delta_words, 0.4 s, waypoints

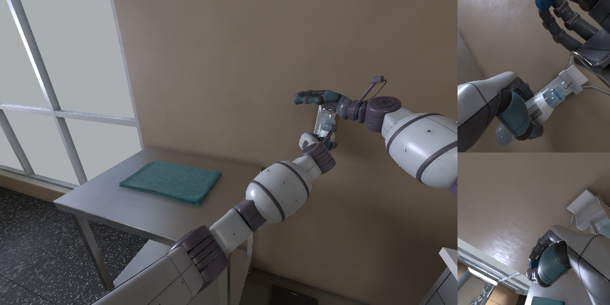R 264 140 742, -98 1 20, 20 0 98, 20, tips 21 37 152, 30 75 153, 5 80 154. L 399 321 762, 83 22 52, 54 -4 -84, 53, tips 21 -20 153, 30 -92 154, 6 -93 154. Camera 564, 0 44 90, 100 0 0

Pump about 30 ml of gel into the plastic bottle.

R right 1 down 4 away 1 tipleft 1 close 15t502524492i499488496m501489495 L down 1 away 1 close 15t502482497i500512498m499505499
